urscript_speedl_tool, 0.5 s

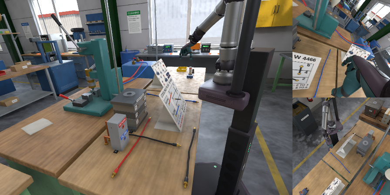R 313 260 1294, 2 100 -2, -72 3 70, 53, tips 15 0 124, 15 93 125, 6 43 75, -10 40 66, -22 39 60. Base. Camera 664, -3 42 91, 100 6 0

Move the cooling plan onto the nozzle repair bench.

speedl(in_tool([0.257, 0.032, 0.090, 0.43, -0.07, -0.46]), a=5)
rq_move(196)
set_thumb([0.004, 0.041, -0.034])
set_index([0.003, -0.029, -0.033])
set_middle([0.000, 0.000, 0.000])
set_ring([0.000, 0.000, 0.000])
set_little([0.000, 0.000, 0.000])
set_base([0.000, 0.000, 0.000])
